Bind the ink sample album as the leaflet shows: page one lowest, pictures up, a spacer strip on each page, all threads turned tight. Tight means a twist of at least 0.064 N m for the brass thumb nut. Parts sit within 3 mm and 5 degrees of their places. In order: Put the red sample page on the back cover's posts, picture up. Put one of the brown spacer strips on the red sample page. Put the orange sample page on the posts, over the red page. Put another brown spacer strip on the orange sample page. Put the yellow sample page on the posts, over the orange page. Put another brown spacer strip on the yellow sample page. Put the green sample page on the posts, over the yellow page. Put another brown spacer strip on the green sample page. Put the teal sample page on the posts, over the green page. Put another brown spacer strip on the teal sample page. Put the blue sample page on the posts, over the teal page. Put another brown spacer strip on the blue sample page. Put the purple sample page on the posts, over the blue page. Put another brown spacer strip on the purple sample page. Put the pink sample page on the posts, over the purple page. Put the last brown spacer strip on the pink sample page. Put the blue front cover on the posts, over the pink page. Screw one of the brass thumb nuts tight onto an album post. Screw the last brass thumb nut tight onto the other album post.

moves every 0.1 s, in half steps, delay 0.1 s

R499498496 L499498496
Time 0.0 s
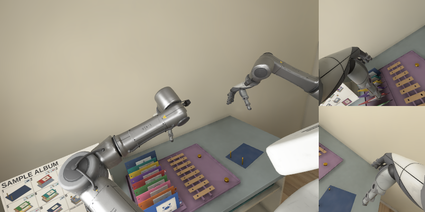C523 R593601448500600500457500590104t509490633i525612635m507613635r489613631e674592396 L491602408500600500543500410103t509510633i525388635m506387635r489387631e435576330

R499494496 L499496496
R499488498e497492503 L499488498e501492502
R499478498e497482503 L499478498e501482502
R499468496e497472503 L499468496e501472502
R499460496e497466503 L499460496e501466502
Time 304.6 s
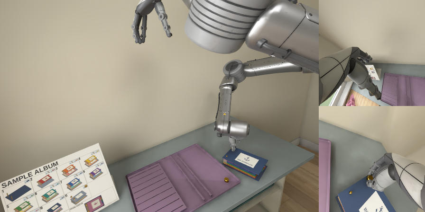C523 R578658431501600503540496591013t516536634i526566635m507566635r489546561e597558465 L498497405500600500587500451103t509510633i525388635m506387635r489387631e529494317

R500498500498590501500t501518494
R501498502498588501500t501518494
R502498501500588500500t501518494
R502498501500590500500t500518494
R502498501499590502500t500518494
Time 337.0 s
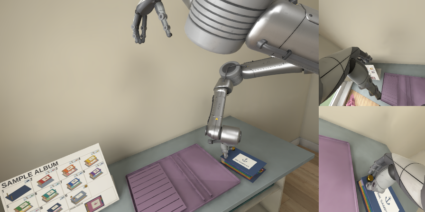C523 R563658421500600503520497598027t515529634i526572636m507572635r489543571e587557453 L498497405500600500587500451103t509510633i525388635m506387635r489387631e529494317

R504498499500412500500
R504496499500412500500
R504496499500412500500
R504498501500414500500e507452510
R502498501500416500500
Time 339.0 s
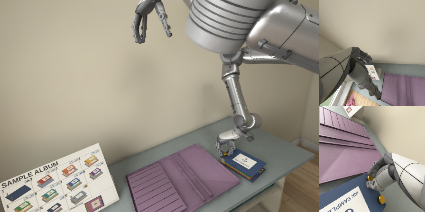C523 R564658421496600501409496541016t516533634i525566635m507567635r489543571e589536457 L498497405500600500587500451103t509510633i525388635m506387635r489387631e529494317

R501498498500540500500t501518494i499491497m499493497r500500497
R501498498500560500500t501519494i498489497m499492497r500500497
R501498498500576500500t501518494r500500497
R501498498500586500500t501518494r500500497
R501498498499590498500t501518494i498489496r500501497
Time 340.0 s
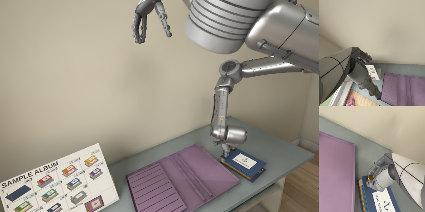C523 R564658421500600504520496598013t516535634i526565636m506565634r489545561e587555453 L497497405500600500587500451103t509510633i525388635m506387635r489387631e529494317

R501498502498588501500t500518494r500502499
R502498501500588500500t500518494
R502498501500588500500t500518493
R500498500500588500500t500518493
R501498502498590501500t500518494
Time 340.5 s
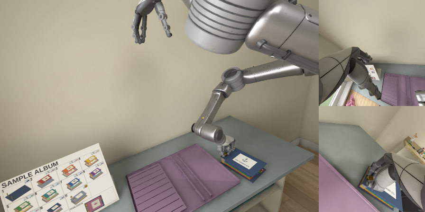C523 R564658421503600502586496551013t516535634i525565635m506565634r489547560e591566455 L497497405500600500587500451103t509510633i525388635m506387635r489387631e529494317

R502498501498590501500t500518494
R502498501499588502500t500518494
R502498501501586502500t500518494e540524532
R502498501500584500500t500518494
R502496501498582501500t500518494
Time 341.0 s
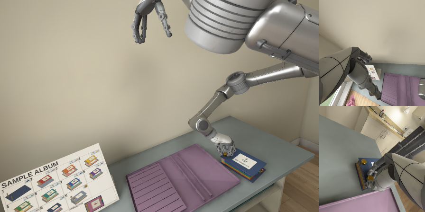C523 R563658422504600500596496472013t516535634i525565635m506565634r489547560e600574463 L498497405500600500587500451103t509510633i525388635m506387635r489387631e529494317

R504498501499582502500t499518494m500494498
R504498499499580502500t499518494
R504496499499578502500t499518494
R504496499499576502500t499518494
R504498499501576502500t499518494
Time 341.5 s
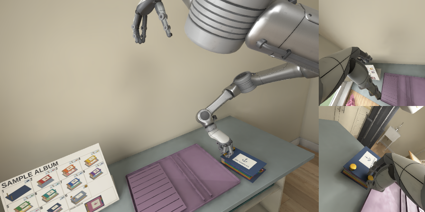C523 R564658422502600497551496414013t516535634i525565635m506565635r489547560e616579474 L498497405500600500587500451103t509510633i525388635m506387635r489387631e529494317

R503498497501574502500t499518494
R503498497499570502500t499518494
R503496497499566502500t499518494
R503498497501562502500t499518494
R503498497501556502500t499518494
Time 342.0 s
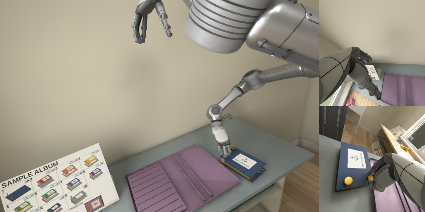C523 R564658422501600496488497401013t516535634i525565635m506565635r489547560e633580483 L498497405500600500587500451103t509510633i525388635m506387635r489387631e529494317

R503496495501552504500t498518494
R503498495501548504500t498518494
R503498497499542502500t498518494
R503498497499532502500t498518494e507480509
R503498497501522502500t498518494
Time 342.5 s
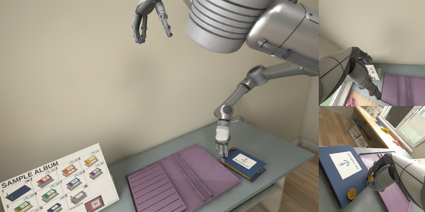C523 R564658422499600496446496416013t516535634i525565635m506565635r489547560e642577487 L498497405500600500587500451103t509510633i525388635m506387635r489387631e529494317

R501498496501512502500t498518494
Rt498518494
Rt498518494
Rt498518494
Rt498518494
Rt498518494
R501498496502500499500t497518494
Rt497518494
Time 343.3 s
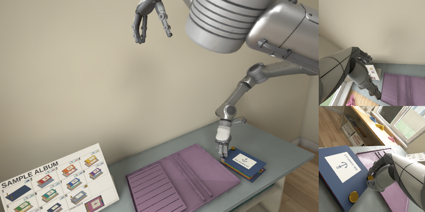C523 R564658422497600497440496420013t516535634i525564635m506565635r489547560e643574488 L498497405500600500587500451103t509510633i525388635m506387635r489387631e529494317

Rt497518494
Rt497518494
Rt497518494
Rt497518494
R501496496500498500500t498509497i499495498m500497499
R501496496499496498500t500499500i500499500m500499500
R501496498499490498500i500501500m500501500
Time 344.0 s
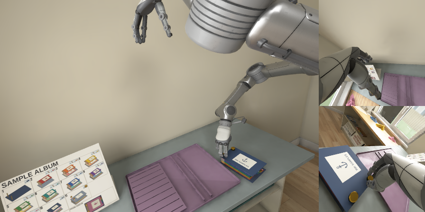C523 R564658422498600497441496419014t516534634i525565635m506565635r489547560e642573488 L498497405500600500587500451103t509510633i525388635m506387635r489387631e529494317

R501494498500484500500
R501496498500474500500t500500499i500501500m500501500
R501498498500464500500t500499500i500501500m500501500
R501498498500456500500t499496500i500504500m500505500
R499498498500452500500
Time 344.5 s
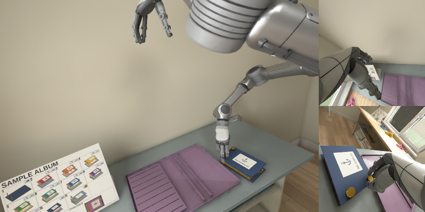C523 R564657422499600496461496408019t516532634i526567636m506567635r489547560e641577487 L498497405500600500587500451103t509510633i525388635m506387635r489387631e529494317

R499498498502446499500t500498500i500504500r500499502
R498498499502440499500r500498505
R499498498500436500500r500499506
R499498496500432500500m501501500r500499506
R499498498502430499500r500499505
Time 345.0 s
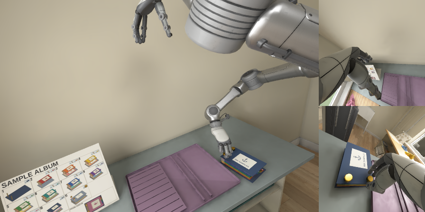C523 R564657422500600496514496401026t515529634i526572636m506572635r489545566e630580482 L498497405500600500587500451103t509510633i525388635m506387635r489387631e529494317

R499498498502426499500r500498504
R501498498502424499500
R501498496504422499500
R499498498504420499500r500500501
R499498498504420499500
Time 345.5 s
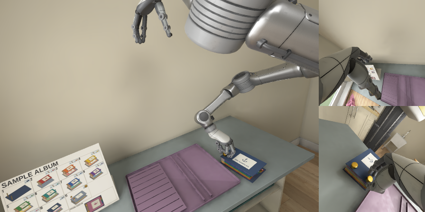C523 R564657421502600497574496433027t515529634i526572636m507572635r489543571e613578472 L498497405500600500587500451103t509510633i525388635m506387635r489387631e529494317

R501498498504418499500
R501500498502416499500
R500500500502414499500
R502498499502412501500
R501498498504410501500
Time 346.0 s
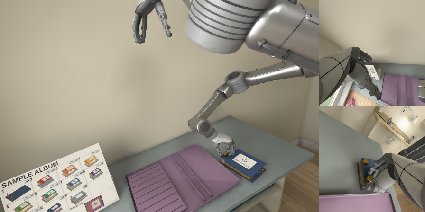C523 R563657421504600499600496504027t515529634i526572636m507572635r489543571e598573461 L498497405500600500587500451103t509510633i525388635m506387635r489387631e529494317

R501498498504410501500
R502498499502410501500
R502498499502410499500
R504498499502410499500
R504498499501410502500
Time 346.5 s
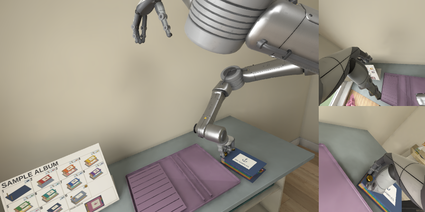C523 R564657421503600502564496577027t515529634i526572636m507572635r489543571e590564454 L498497405500600500587500451103t509510633i525388635m506387635r489387631e529494317

R502498499501412502500
R502498499500412500500
R504498499500412500500
R504498499501412502500
R504498499501412502500
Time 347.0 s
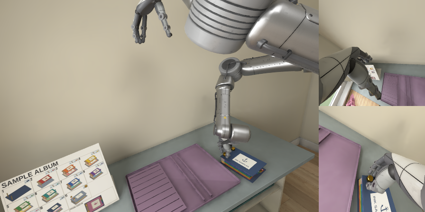C523 R564658421500600503487497599027t515529634i526572636m507572635r489543571e587552453 L498497405500600500587500451103t509510633i525388635m506387635r489387631e529494317

R504496499500412500500
R504496501500414500500
R502498501500416500500
R502498501500426500500e512460513
R502498501499440502500
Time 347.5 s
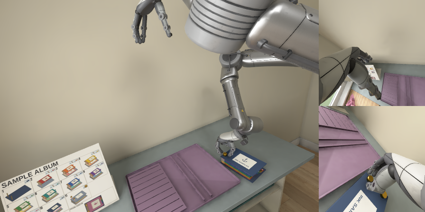C523 R564657421498600503420497559027t515529634i526572636m507572635r489543571e588541456 L498497405500600500587500451103t509510633i525388635m506387635r489387631e529494317

R502498499499462502500
R502500499498484501500
hold
R500498500500500500500
R502498499
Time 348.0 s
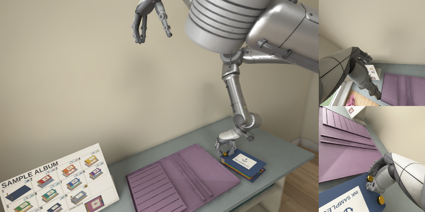C523 R564657421497600501408497538027t515529634i526572636m507572635r489543571e590536458 L498497405500600500587500451103t509510633i525388635m506387635r489387631e529494317

R502498499500502500500t500502500i500496500m500497500
R502500501501506502500t501504500i500495500m500495500
R502500501501506502500i500494500m500495500
Rt500503501i500496500m500495500
R501498498500502500500t500503501
Rt500502499i499497499m500499499
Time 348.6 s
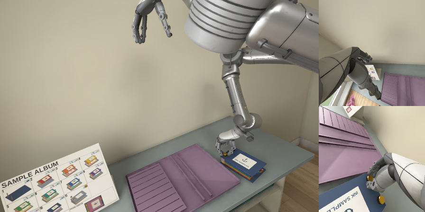C523 R564658422496600502409496541018t516532634i526566636m507567635r489543571e590537458 L498497405500600500587500451103t509510633i525388635m506387635r489387631e529494317

R504500499500512500500t500507497i499495498m500497498r500501498
R504500499500530500500t501512496i499493498m499495498r500500497
R501498498500552500500t501512497i499493498r500500497e488524487
R501498498500570500500t501512497i499492498m500495498r500500497
R501498498500582500500t501514495i498492497m500495497r500500497
